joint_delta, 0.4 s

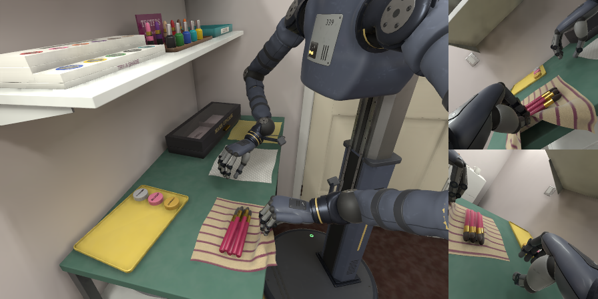R joints 27 43 -96 113 -51 -50 98, 371 -43 522, 43 26 -87, 74 45 50, 29, tips 15 24 125, 21 69 125, 4 69 125, -13 69 122, -27 71 109. L joints 14 65 -91 117 -74 -49 120, 318 191 519, 46 -21 -86, -78 37 -51, 0, tips 13 -39 125, 18 -49 125, 5 -47 125, -12 -47 122, -28 -49 110. Torso joints 829. Base. Camera 476 633 1021, -11 -86 -50, -99 16 -6

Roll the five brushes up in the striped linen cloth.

R500500500500500500500501t500500500i500500500m500501500r500500500l500500500 L583511510577813557272500t505476491i501513495m500505497r500500500l500499500 B500500500
